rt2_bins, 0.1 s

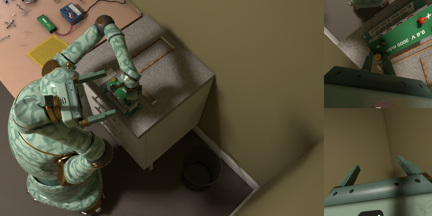R 349 -235 745, 99 3 10, 3 -100 -2, 110. L 468 83 84, 1 0 -100, 30 96 0, 26. Base. Camera 349 -674 1508, 15 42 -89, 96 -26 4

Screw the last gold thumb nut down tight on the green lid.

0 128 128 128 128 128 128 0 128 129 133 128 128 128 178 128 128 128
